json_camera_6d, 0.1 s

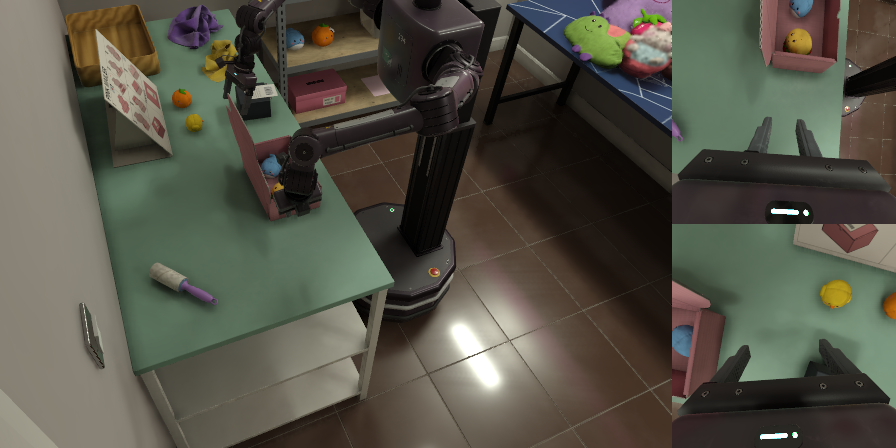R -339 -407 1808, -30 77 56, -64 -60 48, 99. L -104 -37 1396, -12 31 94, 92 -33 22, 34. Base. Camera 2015, 4 -66 -75
{"right": {"position": [-0.339, -0.407, 1.808], "rotation": [-0.704, 0.218, -0.676, -0.644, -0.598, 0.477], "gripper": 0.099}, "left": {"position": [-0.104, -0.037, 1.396], "rotation": [-0.382, -0.892, 0.244, 0.917, -0.332, 0.221], "gripper": 0.034}, "base": [0.000, 0.000, 0.000]}

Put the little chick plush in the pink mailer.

{"right": {"position": [-0.393, -0.425, 1.820], "rotation": [-0.744, 0.138, -0.654, -0.575, -0.631, 0.521], "gripper": 0.099}, "left": {"position": [-0.104, -0.037, 1.396], "rotation": [-0.382, -0.891, 0.244, 0.917, -0.332, 0.221], "gripper": 0.034}, "base": [0.000, 0.000, 0.000]}
